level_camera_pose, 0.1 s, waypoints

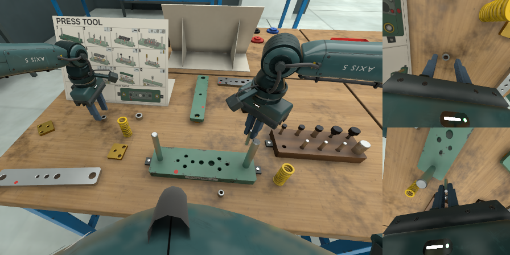R 159 359 309, 0 100 1, -64 -1 77, 8. L -319 430 462, 0 100 0, -9 0 -100, 42. Base. Head -5 48. Camera 1322, 0 74 67, 100 0 0
R540590327500600501436499577008 L420608365500600500491500400042 B500500500 E500500

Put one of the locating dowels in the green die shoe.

R527590325499600500436499576000 L421607365
